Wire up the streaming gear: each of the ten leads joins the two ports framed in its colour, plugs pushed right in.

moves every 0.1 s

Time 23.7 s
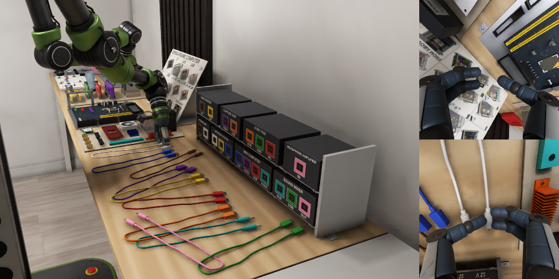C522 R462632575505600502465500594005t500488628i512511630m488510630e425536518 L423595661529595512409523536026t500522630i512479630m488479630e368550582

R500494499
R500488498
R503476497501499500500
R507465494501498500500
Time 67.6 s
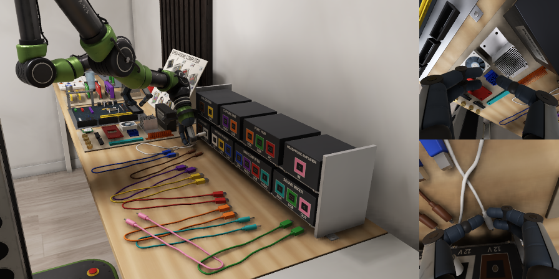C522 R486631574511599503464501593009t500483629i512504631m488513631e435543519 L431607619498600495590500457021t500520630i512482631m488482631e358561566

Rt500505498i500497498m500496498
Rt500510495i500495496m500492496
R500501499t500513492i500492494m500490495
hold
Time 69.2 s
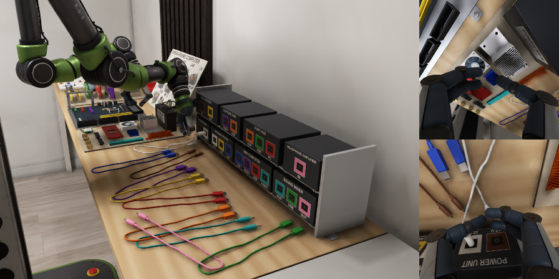C522 R484618571510599506463498593000t500488627i512502629m488508629e431549511 L431607619498600495590500457021t500520630i512482631m488482631e358561566

R490443474509494497500i500497498m500497499
R493447467511492495500t500500503i500499502m500499502
R498466465508494497500t500502503i500502502m500497502
R501483475t500503502i500503502
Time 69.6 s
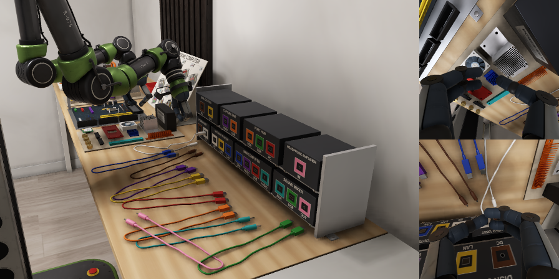C522 R482603563513598517456490589000t500489629i512501630m488507630e423556495 L431606619498600495590500457021t500520630i512482631m488482631e358561566

Rt500505500
Rt500503498i500500499m500498499
Rt500506495i500495496m500495496 L500500500
Rt500509493i500493495m500492495
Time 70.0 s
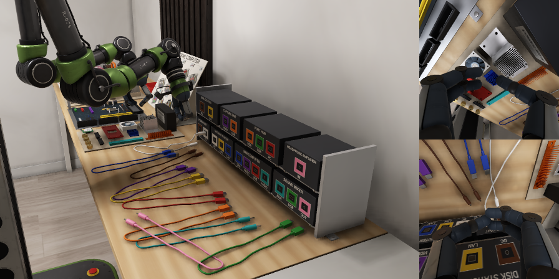C522 R483602560512598518456490589000t500494628i512502630m488503629e423557493 L431607619498600495590500457021t500520630i512482631m488482631e358561566

Rt500507495i500494496m500494496 Lt500501500i500499500m500499500
R500498492t500502499i500498499m500498500 L502499493500504500500
R502495481501500500500t500498502i500501501m500501502 L507499485500510500500t500501500
R505492465m500501501 L513500476500519501500i500499500m500499500
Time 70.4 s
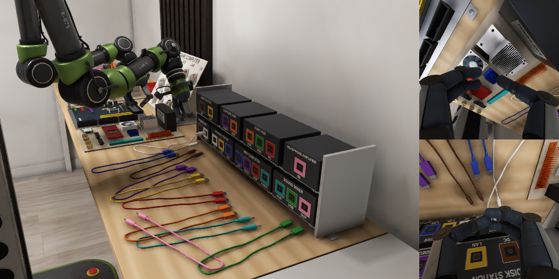C522 R483602558512598518456489589000t500494628i512502630m488502630e422558492 L432607617497600495588500453023t500520630i512481631m488481631e358561566

R507488451502499501500 L517501468500527501500
R508486440503499501500 L520501463500534501500
R509484434503499501500 L521501461500538501500
R509484431503500501500 L520500462500541502500
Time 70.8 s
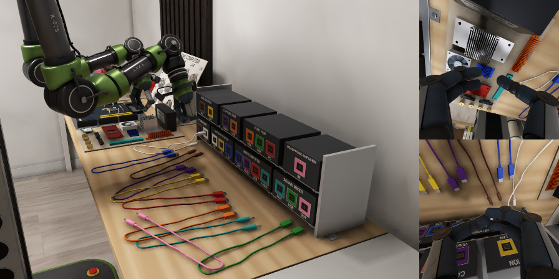C522 R487597537511597522455485588000t500493629i512503630m488503630e417560480 L439607604494600498561502421024t500521630i512480631m488480631e361561569

R509483430503500501500 L519500465500542502500
R509483430504500500500 L518501466501541499500
R509483430504499500500 L518501465504540494500
R509483430503499500500 L517501464506538489500
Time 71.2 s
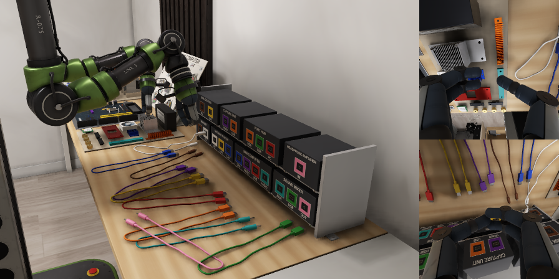C522 R490591513509596527455480587000t500493629i512503630m488503630e409561470 L446608593497600504517504402024t500521630i512480631m488480631e367561572

R508483430503499501500 L516500465508538486500
R508484435 L515501466509538485500
R507486441502500501500 L515501469510538486500
R507488452501500500500 L514501471512538487500
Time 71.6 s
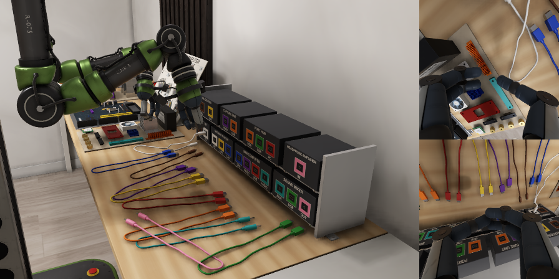C522 R493586491508595530454477586000t500493629i512503630m488503630e404561468 L452608582517598512474517405024t500521630i512480631m488480631e364561570

R505491462501500500500 L513501473513538488500
R503494475 L511501474513539488500
L511501475513539489500
L510501476514539491500
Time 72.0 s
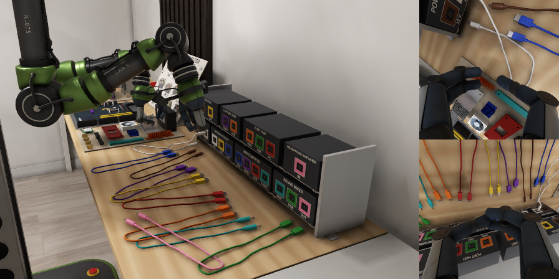C522 R495584483508595531454476586000t500493629i512503630m488503630e404561469 L457608573537592515438536430024t500521630i512480631m488480631e362561570

L510501478515539493500
L510501479515539494500
L511501479515539495500
L511500479516539497500
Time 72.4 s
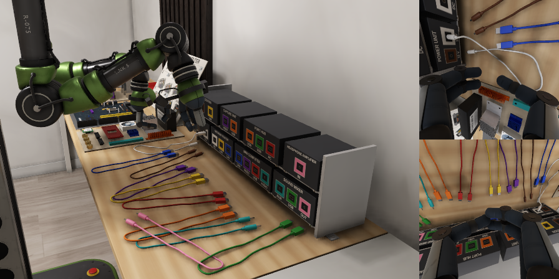C522 R495584483508595530454476586000t500493629i512503630m488503630e404561469 L461609565549586511418550472024t500521630i512480631m488480631e362561569

L511500478516540498500
L511500478516540500500
L512500478516540501500
L512501477516539503500
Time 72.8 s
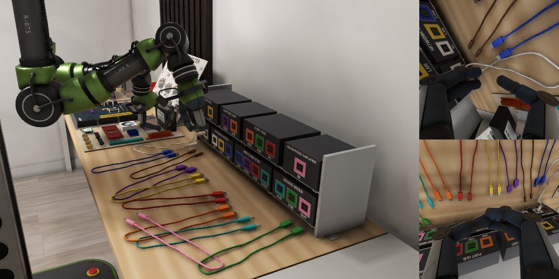C522 R495584483508595530454476586000t500493629i512503630m488503630e404561469 L466609558553585503417551523024t500521630i512480631m488480631e366561569

L513500476515539505500
L515500474515539507500
L516500472515538509500
L518500468514538511500
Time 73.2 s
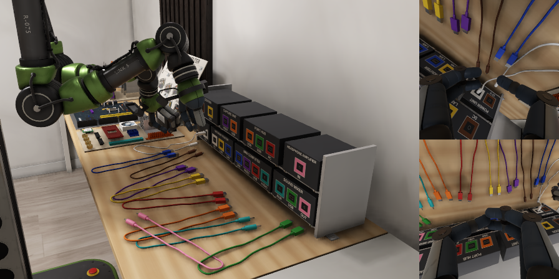C522 R495584483508595530454476586000t500493629i512503630m488503630e404561469 L471610549545589496434536566024t500521630i512480631m488480631e374560566

L520500465513537513500
L521500463512533514500
L521500463510529515500
L519500467507523513500
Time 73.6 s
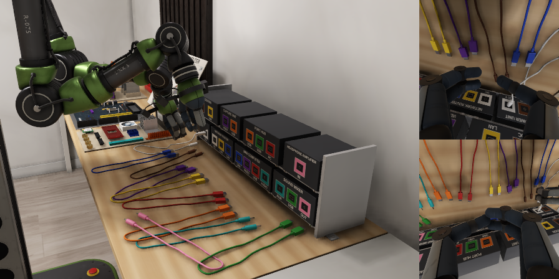C522 R495584483508595530454476586000t500493629i512503630m488503630e404561469 L478610536527596495460516590024t500521630i512480631m488480631e389556558

L516499472505517510500
L510499482502511505500
L504499491501505502500
hold
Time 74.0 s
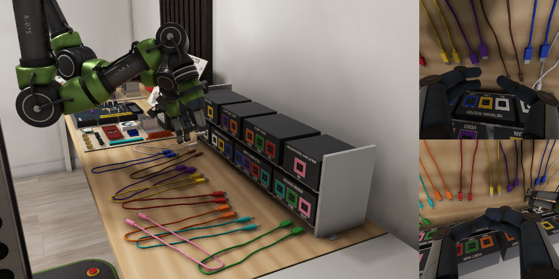C522 R495584483508595530454476586000t500493629i512503630m488503630e404561469 L482610530519598495471511595024t500521630i512480631m488480631e398552553

hold
R499499500 L499499500
hold
hold
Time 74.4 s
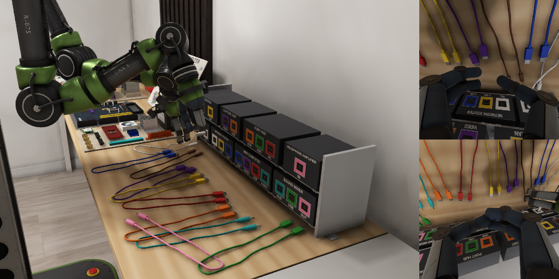C522 R495584483508595530454476586000t500493629i512503630m488503630e404561469 L482610530519598495471511595024t500521630i512480631m488480631e398552552

B500495500
B500483500
B500469500
B500457500
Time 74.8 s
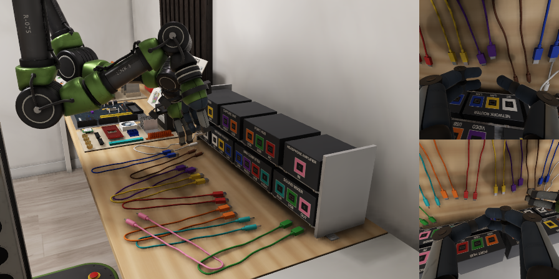C522 R498583476508595530454477586000t500493629i512503630m488503630e407561463 L485610523520598494471512595024t500521630i512480631m488480631e401552546

B501451500
B501449500
B500453500
B500462500
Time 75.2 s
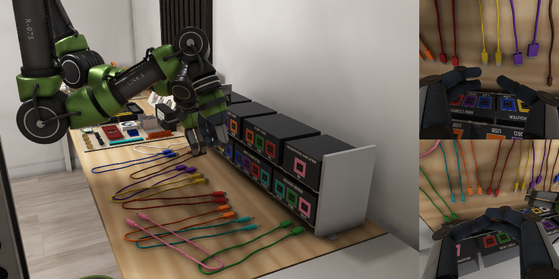C522 R508584455508595531454476586000t500493629i512503630m488503630e416561444 L496610502519598495471510595024t500521630i512480631m488480631e410552527

B500476500
B500491500
hold
hold
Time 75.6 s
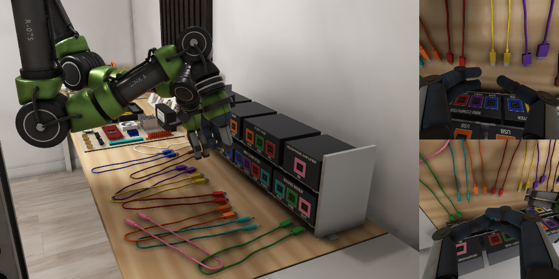C522 R509584452508595531454476586000t500493629i512503630m488503630e418561438 L497610499519598495471511595024t500521630i512480631m488480631e412552522

hold
hold
hold
hold
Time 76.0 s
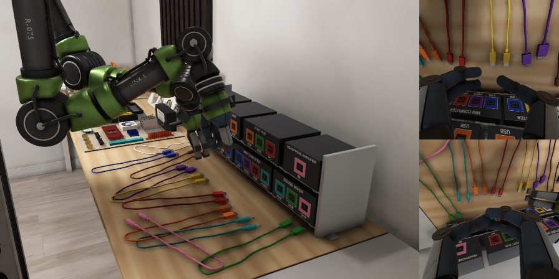C522 R510584452508595531454476586000t500493629i512503630m488503630e418561438 L497610499519598495471511595024t500521630i512480631m488480631e412552522

hold
hold
hold
hold
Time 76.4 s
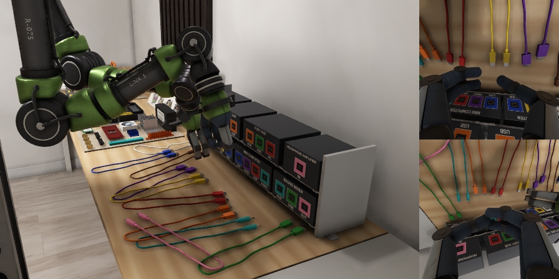C522 R509584452508595530454476586000t500493629i512503630m488503630e418561438 L496610499519598495471511595024t500521630i512480631m488480631e412552522

hold
hold
hold
R503499491
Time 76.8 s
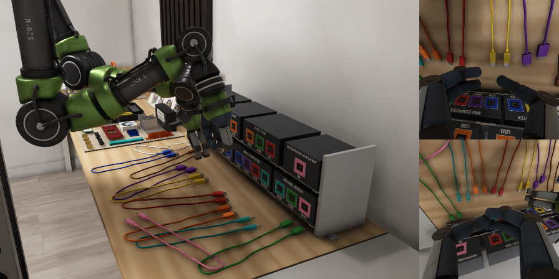C522 R510584452508595530454476586000t500493629i512503630m488503630e418561438 L497610499519598495471511595024t500521630i512480631m488480631e412552522

R507499482
R511499476
R511499476
R507500483
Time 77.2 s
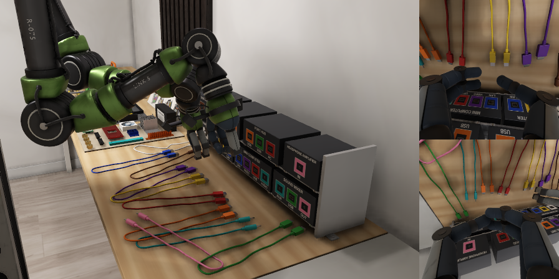C522 R513584444508595531454476586000t500493629i512503630m488503630e421561439 L497610499519598495471511595024t500521630i512480631m488480631e412552522

hold
hold
hold
hold
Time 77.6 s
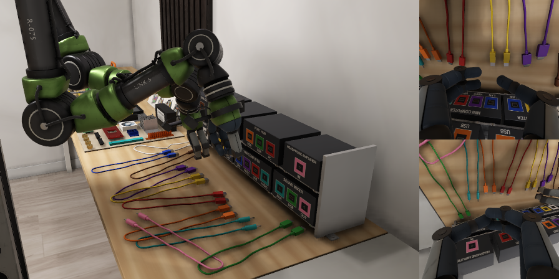C522 R514584443508595531454476586000t500493629i512503630m488503630e422561439 L497610499519598495471511595024t500521630i512480631m488480631e412552522

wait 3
R499498502 L498499501
L498499502
hold
R498499501
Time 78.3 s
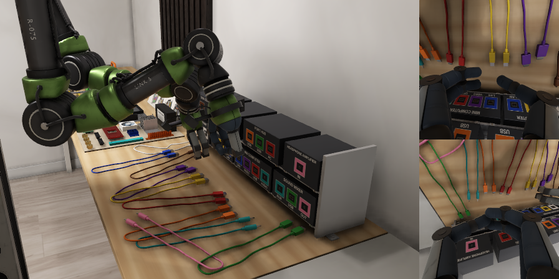C522 R514584443508595530454476586000t500493629i512503630m488503630e422561439 L496610499519598495471511595024t500521630i512480631m488480631e412552522

hold
hold
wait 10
L499505500500499501500
L498511499501498502500
